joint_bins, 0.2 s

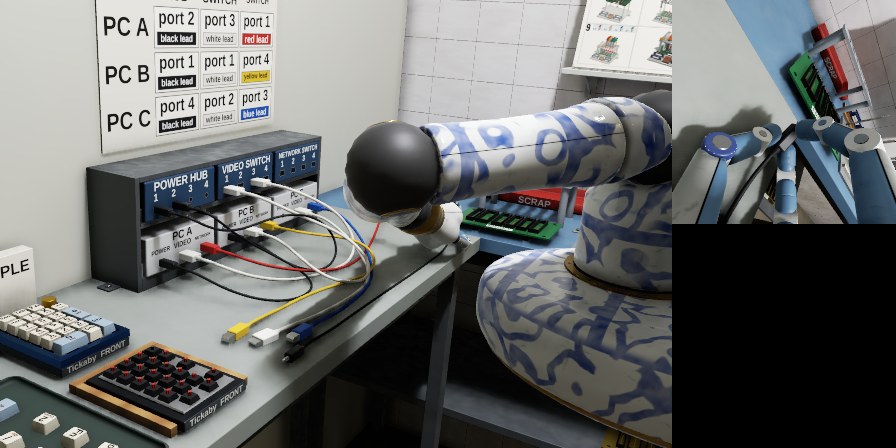R joints -58 92 -63 129 39 12 135, 395 -245 27, 6 -92 -39, -85 -25 46, 14, tips 0 -11 146, 18 10 144, -11 9 146. Torso joints 511. Base. Camera -35 862 383, 50 -82 -29, -84 -54 6

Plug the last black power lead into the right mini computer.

128 126 127 129 127 128 127 0 128 128 128 128 128 128 128 128 128 128 128 128 128
